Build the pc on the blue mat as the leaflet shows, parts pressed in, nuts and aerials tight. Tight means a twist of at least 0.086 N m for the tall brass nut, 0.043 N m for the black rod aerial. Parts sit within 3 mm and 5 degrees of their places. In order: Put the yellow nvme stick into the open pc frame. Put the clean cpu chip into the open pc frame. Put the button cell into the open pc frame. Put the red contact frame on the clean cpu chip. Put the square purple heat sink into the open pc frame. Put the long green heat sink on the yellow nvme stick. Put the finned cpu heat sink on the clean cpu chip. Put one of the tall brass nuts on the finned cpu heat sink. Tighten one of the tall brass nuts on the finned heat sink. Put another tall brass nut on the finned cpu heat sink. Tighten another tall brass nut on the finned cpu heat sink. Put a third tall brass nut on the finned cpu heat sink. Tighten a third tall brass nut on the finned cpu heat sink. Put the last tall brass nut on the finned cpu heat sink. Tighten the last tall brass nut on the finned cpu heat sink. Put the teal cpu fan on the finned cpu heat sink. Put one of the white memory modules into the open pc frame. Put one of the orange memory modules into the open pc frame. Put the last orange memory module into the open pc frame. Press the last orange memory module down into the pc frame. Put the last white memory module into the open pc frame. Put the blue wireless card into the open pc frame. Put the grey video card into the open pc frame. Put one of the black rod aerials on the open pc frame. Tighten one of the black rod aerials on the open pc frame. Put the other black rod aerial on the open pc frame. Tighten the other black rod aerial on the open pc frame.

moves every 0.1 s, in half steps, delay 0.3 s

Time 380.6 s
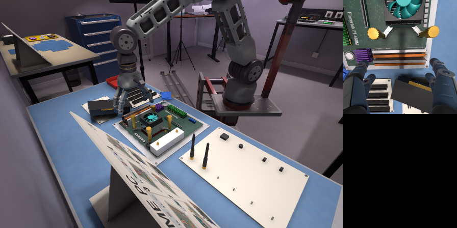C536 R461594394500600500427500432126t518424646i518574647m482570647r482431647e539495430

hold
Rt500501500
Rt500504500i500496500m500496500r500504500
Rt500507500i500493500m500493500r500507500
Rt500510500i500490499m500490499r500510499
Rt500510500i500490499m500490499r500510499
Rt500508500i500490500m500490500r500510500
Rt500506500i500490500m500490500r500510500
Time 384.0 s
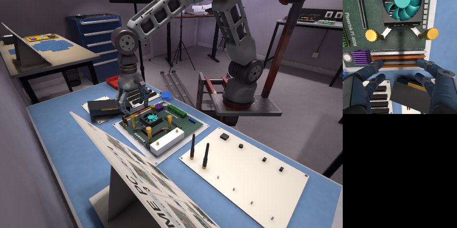C536 R461596393499600499427499432069t518457646i518542646m482543647r482458647e539495430

R501540503t500499501
R501536503i500501502
hold
R500502500502500501500t500499502i500502503
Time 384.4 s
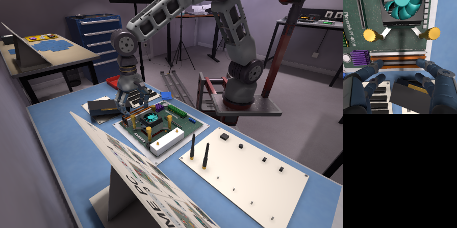C536 R461597393500600499427500432069t518458646i518543646m482543647r482457647e538496429

hold
hold
Rt500501499i500499500
hold
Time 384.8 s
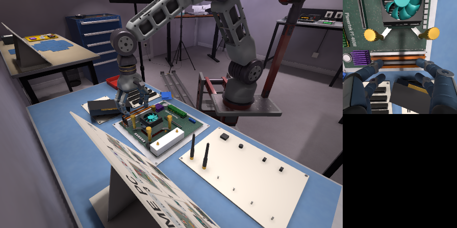C536 R461596393501600499427500432071t518457647i518544648m482543647r482457647e538496429

Ri500499499
R501496503505502499500t500506499i500491499m500491499r500509499
R502480501507502499500t500512499i500483498m500483498r500517498
R500474500t500499500i500501500m500502500r500498500
Rt500494501
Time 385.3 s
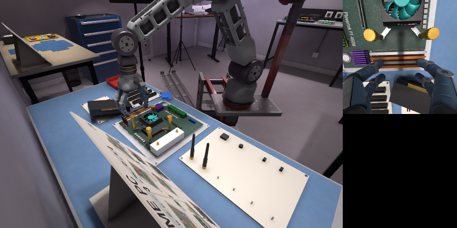C536 R461597393500600499427499432071t518457646i518544647m482543647r482457647e539495429

hold
hold
hold
hold
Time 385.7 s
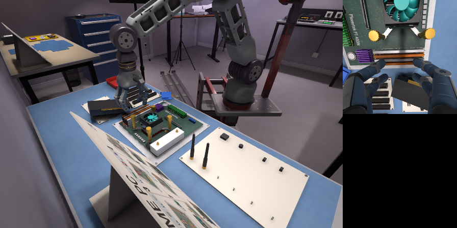C536 R461593393500600502426501433063t518460646i518539647m482539646r482462646e539495429

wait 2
R512478516500488500500t500496500i500503500m500504500r500496500
R526460535503476499500t500494500i500506500m500506500r500494500
R545466567503462499500
R561488590504450498500
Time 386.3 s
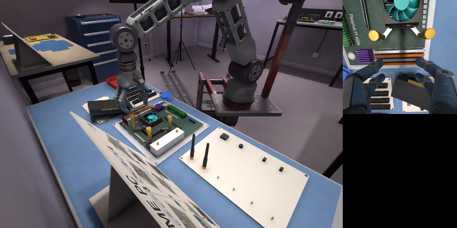C536 R461593393500600502427501432070t518457647i518543647m482543647r482457646e539495429

R571496605504446498500
R573500606505446499500
R575498607505446499500
R572502603505446499500
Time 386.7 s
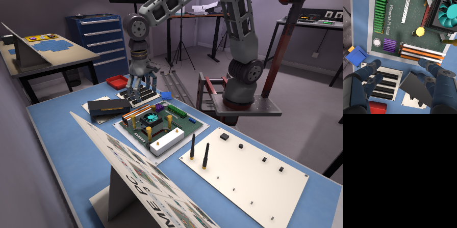C536 R472587409500600504451503413081t518452647i518548647m482548647r482452646e550488437

R561520590505446496500
R549540572505450496500
R530550545504468498500
R514550520
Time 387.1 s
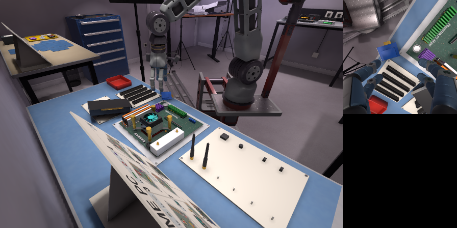C536 R488588431499600506489506401081t518451647i518549647m482548647r482452646e566480447

R504532505
hold
R498500499
hold
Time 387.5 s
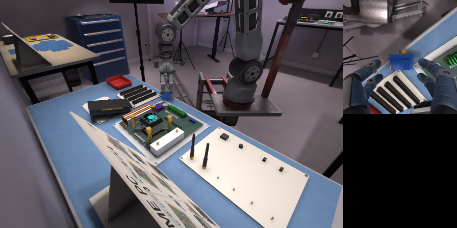C536 R493598440499600508509508401081t518451647i518549647m482548647r482452646e568480450

hold
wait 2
R498520496503498499500
R498538492
R499538495
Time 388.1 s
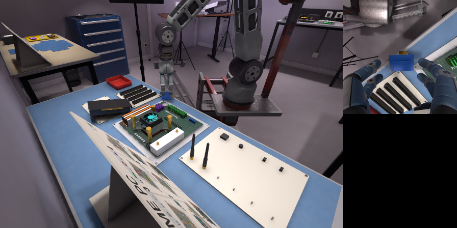C536 R493599439499600508508508401081t518451647i518549647m482548647r482452646e567480450

R500524500
R501520503
R499516502
R500508500
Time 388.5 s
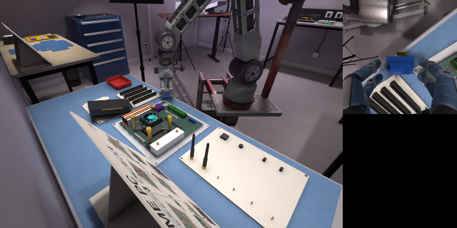C536 R493604439499600509509509401081t518451647i518549647m482548647r482452646e563481448

R500506500
hold
R500504500503500499500
Rm500501501
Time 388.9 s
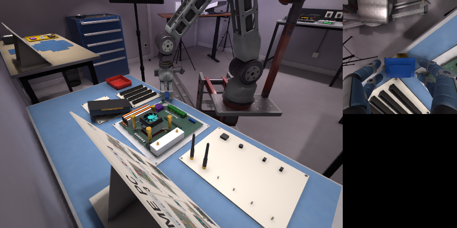C536 R493607439499600509509509401081t518451647i518549647m482548646r482452646e561482448

hold
Rt500502500i500499500m500497501r500502500
Rt500506500i500495500m500494501r500506500
Rt500509500i500492500m500490501r500509501
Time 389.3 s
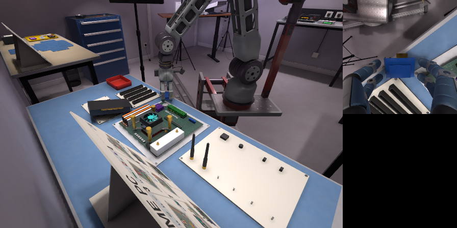C536 R493607439499600509509509401081t518451647i518549647m482548646r482452646e561482448

Rt500510500i500490500m500487501r500511501
Rt500509500i500489500r500511500
Rt500510500i500488500m500488500r500512500
Rt500498500i500501500m500488500r500499500
Rt500502499i500495499m500496499r500505499
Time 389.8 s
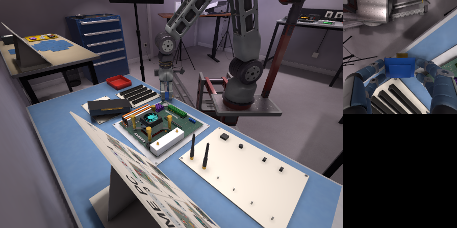C536 R493607438499600508509509401065t518460647i518542647m482544646r482460647e561482448

Rt500506499i500492499m500492499r500509498
Rt500508499i500491499r500512498
Rt500508499i500489499m500490499r500512498
Ri500488498m500488498r500511498
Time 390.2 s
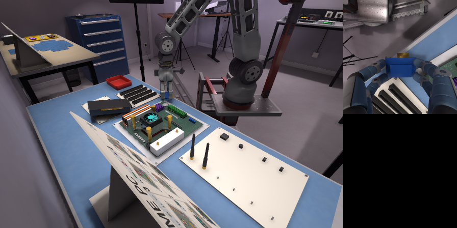C536 R492607439499600509509509401058t518463647i518537646m482537646r482463647e561482448

R501504503t500504499
R501502503i500488498
hold
R500500500
R500498500
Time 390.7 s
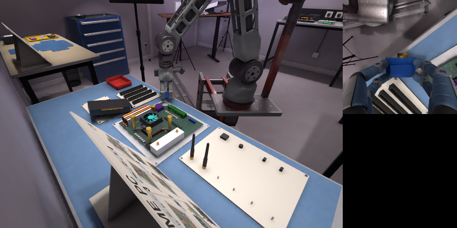C536 R492607439499600510509510401052t518469646i518537647m482537646r482466646e561482448

hold
hold
hold
R503478495499512502500
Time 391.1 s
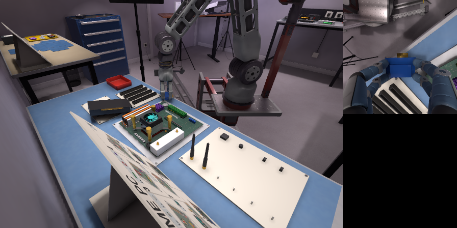C536 R493607439499600510509510401052t518468646i518536647m482536646r482466646e561482448

R504456489499528502500
R505452487498548503500
R504464484497566505500
R508472474497574505500
R513480466497576505500
